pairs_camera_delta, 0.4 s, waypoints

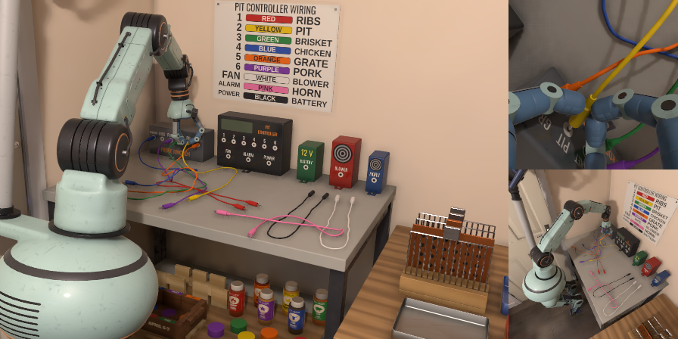R -223 -83 1772, 8 95 30, -99 10 -3, 6, tips 0 -16 133, 5 4 133, -7 7 131. Base. Camera 529, 4 -95 -30

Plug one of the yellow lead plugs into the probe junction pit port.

position x=+2 y=-1 z=+4 rotation rx=+0.1 ry=+0.0 rz=+0.0 grip=-6 thumb thumb_x=+0 thumb_y=+12 thumb_z=-8 index index_x=-13 index_y=-9 index_z=-12 middle middle_x=+10 middle_y=-8 middle_z=-9 | base forward=+0 left=+0 turn_left=+0.0
